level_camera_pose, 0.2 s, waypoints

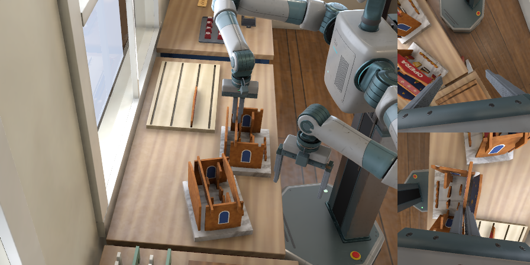R 175 1170 1440, -1 100 0, -100 -1 8, 7. L 332 1086 1021, 0 100 0, 89 0 -46, 128. Base. Camera 1343, 2 65 76, 100 -3 0
R544793610499600500400499508007 L583772505500600500589500454128 B500500500

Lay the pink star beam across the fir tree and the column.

R544795610499600500400499508000
